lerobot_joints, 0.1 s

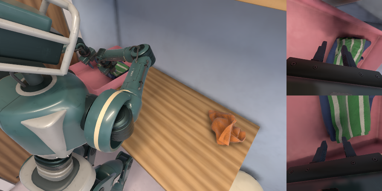R joints 98 -3 -114 77 -103 61 14, 528 91 832, 42 7 -91, 88 -28 38, 42. L joints 68 49 -72 91 -117 73 115, 577 264 826, 37 -4 -93, 89 -28 37, 41. Torso joints 317. Base. Camera -165 -384 1475, 65 23 -72, 36 -93 2
{"right_j1.pos": 97.9, "right_j2.pos": -3.4, "right_j3.pos": -113.8, "right_j4.pos": 77.2, "right_j5.pos": -102.6, "right_j6.pos": 60.7, "right_j7.pos": 13.5, "right_grip.pos": 38, "left_j1.pos": 68.2, "left_j2.pos": 48.5, "left_j3.pos": -71.9, "left_j4.pos": 90.7, "left_j5.pos": -116.7, "left_j6.pos": 73.3, "left_j7.pos": 114.7, "left_grip.pos": 37, "t1.pos": 316.7, "forward.pos": 0.0, "left.pos": 0.0, "turn_left.pos": 0.0}

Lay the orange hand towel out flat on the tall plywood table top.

{"right_j1.pos": 98.4, "right_j2.pos": -2.6, "right_j3.pos": -113.3, "right_j4.pos": 78.4, "right_j5.pos": -102.2, "right_j6.pos": 60.6, "right_j7.pos": 13.1, "right_grip.pos": 38, "left_j1.pos": 68.8, "left_j2.pos": 48.6, "left_j3.pos": -71.7, "left_j4.pos": 91.2, "left_j5.pos": -116.4, "left_j6.pos": 74.4, "left_j7.pos": 115.0, "left_grip.pos": 37, "t1.pos": 316.7, "forward.pos": 0.2, "left.pos": 0.0, "turn_left.pos": 0.0}
